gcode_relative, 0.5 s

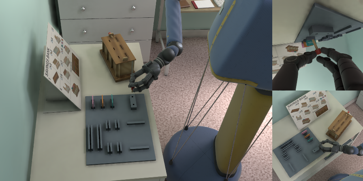R 527 101 899, 63 73 -27, -67 69 27, 3, tips 0 -13 175, 15 17 178, -15 7 175. Camera 466 1281 2110, 3 -69 -73, -99 -10 6

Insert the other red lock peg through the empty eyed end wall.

G91 G1 X9.9 Y-14.6 Z11.2 A-19.3 B1.4 C11.1 S0.0
M100 (thumb) 0.0 -2.3 1.5
M100 (index) 0.0 2.1 1.1
M100 (middle) 0.0 0.2 0.4
